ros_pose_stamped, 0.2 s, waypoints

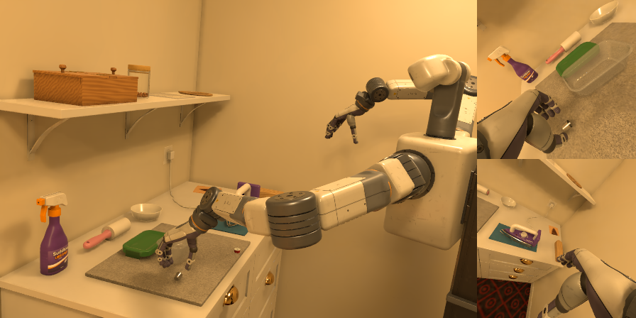R 466 -279 377, 0 0 -100, 100 0 0, 96, tips 15 -12 123, 21 106 124, 4 106 125, -13 107 122, -28 104 102. L 534 467 62, 0 0 -100, -93 -36 0, 40, tips 14 -19 125, 21 -74 125, 4 -74 125, -13 -75 121, -27 -77 109. Base. Camera -256 1225 594, 62 -76 -20, -76 -64 9
right_pose: {position: {x: 0.4663, y: -0.2789, z: 0.3772}, orientation: {x: 0.707, y: 0.707, z: 0.000, w: 0.000}}
right_gripper: {position: 0.0960}
right_thumb: {thumb_x: 0.0150, thumb_y: -0.0120, thumb_z: 0.1231}
right_index: {index_x: 0.0211, index_y: 0.1056, index_z: 0.1242}
right_middle: {middle_x: 0.0040, middle_y: 0.1063, middle_z: 0.1253}
right_ring: {ring_x: -0.0125, ring_y: 0.1067, ring_z: 0.1216}
right_little: {little_x: -0.0281, little_y: 0.1043, little_z: 0.1022}
left_pose: {position: {x: 0.5342, y: 0.4671, z: 0.0619}, orientation: {x: -0.825, y: 0.566, z: -0.001, w: 0.000}}
left_gripper: {position: 0.0400}
left_thumb: {thumb_x: 0.0145, thumb_y: -0.0191, thumb_z: 0.1246}
left_index: {index_x: 0.0209, index_y: -0.0740, index_z: 0.1255}
left_middle: {middle_x: 0.0038, middle_y: -0.0742, middle_z: 0.1250}
left_ring: {ring_x: -0.0126, ring_y: -0.0748, ring_z: 0.1211}
left_little: {little_x: -0.0274, little_y: -0.0766, little_z: 0.1094}
base: {forward: 0.0000, left: 0.0000, turn_left: 0.000}

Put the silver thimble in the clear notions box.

right_pose: {position: {x: 0.4664, y: -0.2789, z: 0.3771}, orientation: {x: 0.707, y: 0.707, z: 0.000, w: 0.000}}
left_pose: {position: {x: 0.5342, y: 0.4671, z: 0.0429}, orientation: {x: -0.830, y: 0.558, z: -0.001, w: 0.000}}
left_gripper: {position: 0.0321}
left_thumb: {thumb_x: 0.0155, thumb_y: -0.0271, thumb_z: 0.1236}
left_index: {index_x: 0.0209, index_y: -0.0700, index_z: 0.1255}
left_middle: {middle_x: 0.0038, middle_y: -0.0732, middle_z: 0.1250}
left_ring: {ring_x: -0.0126, ring_y: -0.0688, ring_z: 0.1211}
left_little: {little_x: -0.0274, little_y: -0.0706, little_z: 0.1094}
base: {forward: -0.0001, left: 0.0001, turn_left: 0.000}
